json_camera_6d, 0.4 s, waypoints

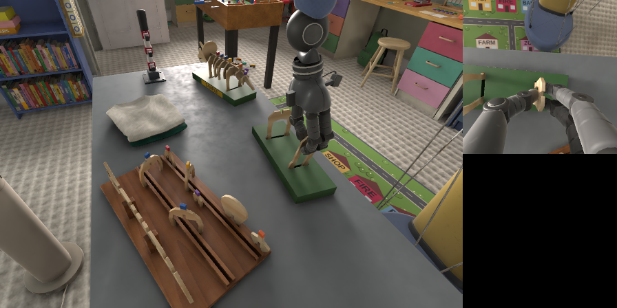R 191 -26 623, 19 78 60, 34 52 -78, 0, tips 0 -12 176, 15 11 178, -15 9 177. Camera 500, 2 -74 -67
{"arm": {"position": [0.191, -0.026, 0.623], "rotation": [0.922, -0.352, 0.160, 0.336, 0.524, -0.782], "gripper": 0.000, "thumb": [0.000, -0.012, 0.176], "index": [0.015, 0.011, 0.178], "middle": [-0.015, 0.009, 0.177]}}

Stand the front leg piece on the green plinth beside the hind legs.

{"arm": {"position": [0.188, -0.028, 0.622], "rotation": [0.914, -0.384, 0.129, 0.330, 0.522, -0.786], "gripper": 0.000, "thumb": [0.000, 0.009, 0.166], "index": [0.015, -0.007, 0.170], "middle": [-0.015, -0.007, 0.170]}}
